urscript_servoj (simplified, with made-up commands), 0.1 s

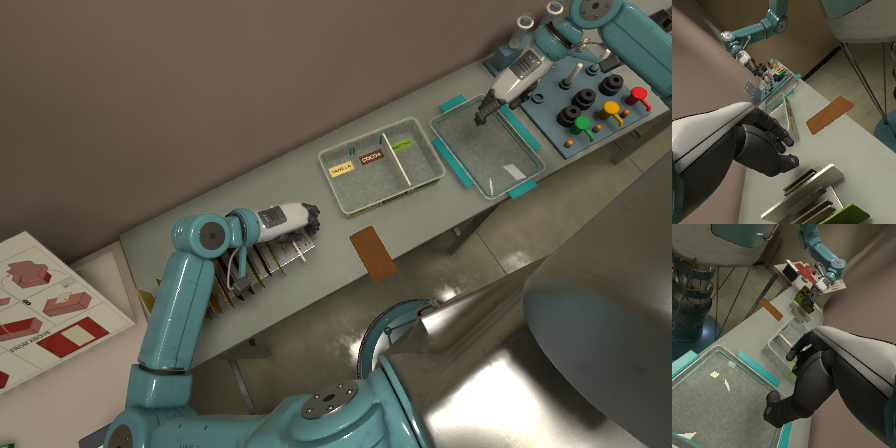R joints 45 49 -31 103 93 -90 -57, 429 -235 141, 0 0 -100, -8 100 0, 36, tips 15 12 112, 15 82 113, 6 44 74. L joints 24 57 -29 114 97 -64 -54, 382 202 91, 1 -20 -98, -14 97 -20, 14, tips 15 -32 125, 22 -62 126, 4 -62 126. Torso joints 311. Base. Camera 134 204 786, 32 -9 -94, -40 -91 -5
right: servoj([0.7782, 0.8551, -0.5436, 1.7955, 1.6288, -1.5653, -0.9974])
right: rq_move(160)
right: set_thumb([0.015, 0.012, 0.112])
right: set_index([0.015, 0.082, 0.113])
right: set_middle([0.006, 0.044, 0.074])
left: servoj([0.4247, 0.9991, -0.5067, 1.9830, 1.6867, -1.1088, -0.9398])
left: rq_move(217)
left: set_thumb([0.015, -0.032, 0.125])
left: set_index([0.022, -0.062, 0.126])
left: set_middle([0.004, -0.062, 0.126])
set_torso([0.311])
set_base([0.000, 0.000, 0.0000])

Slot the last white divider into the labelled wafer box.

right: rq_move(158)
right: set_middle([0.006, 0.044, 0.075])
left: servoj([0.5426, 0.9731, -0.5726, 1.9264, 1.5792, -1.2069, -0.8839])
left: rq_move(216)
left: set_middle([0.004, -0.061, 0.126])
